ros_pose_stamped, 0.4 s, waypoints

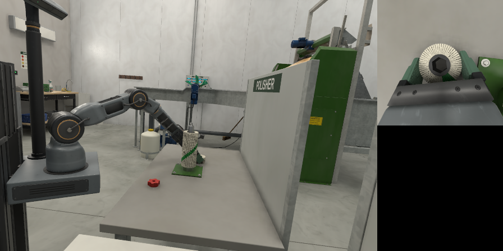R 731 119 786, 66 -18 -73, -26 -96 0, 77. Base. Camera 142 -941 1184, 43 89 -17, 90 -42 7
pose: {position: {x: 0.7311, y: 0.1191, z: 0.7863}, orientation: {x: 0.921, y: -0.123, z: 0.367, w: 0.049}}
gripper: {position: 0.0772}
base: {forward: 0.0000, left: 0.0000, turn_left: 0.000}

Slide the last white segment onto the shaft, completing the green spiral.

pose: {position: {x: 0.7307, y: 0.1195, z: 0.8046}, orientation: {x: 0.920, y: -0.125, z: 0.367, w: 0.050}}
gripper: {position: 0.0669}
